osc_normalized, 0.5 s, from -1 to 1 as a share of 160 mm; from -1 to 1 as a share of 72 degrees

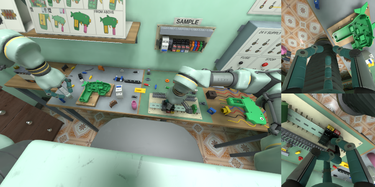R 390 -123 59, 15 -1 -99, -4 100 -1, 28, tips 0 26 109, 19 6 149, -20 6 151. L 325 399 149, 0 0 -100, 100 0 0, 30, tips 0 23 146, 20 -12 146, -19 -11 146. Base. Head 7 55. Camera 96 11 545, 57 7 -82, 12 -99 0

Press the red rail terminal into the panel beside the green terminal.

[-0.001, -0.004, -0.003, 0.000, 0.000, 0.000, 0.08, 0.000, 0.000, 0.000, 0.121, 0.082, 0.001, -0.116, 0.086, -0.003, 0.000, 0.000, 0.000, 0.000, 0.000, 0.000, 0.58, 0.000, 0.000, 0.000, 0.000, 0.000, 0.000, 0.000, 0.000, 0.000, 0.000, 0.000, 0.000, 0.000, 0.000]
